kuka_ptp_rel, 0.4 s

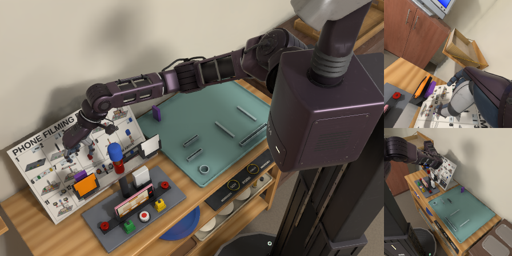R joints 41 35 -34 77 48 -61 0, 604 -209 290, 1 3 -100, 94 33 2, 32, tips 12 9 105, 12 70 105, 5 36 62, -8 34 55, -18 33 50. Torso joints 876. Base. Camera 383 498 1184, -10 -64 -76, -99 16 -1

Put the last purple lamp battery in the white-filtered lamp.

PTP_REL {A1 -8.29, A2 5.51, A3 5.61, A4 4.77, A5 -4.68, A6 2.74, A7 12.07}
GRIP(31.9)
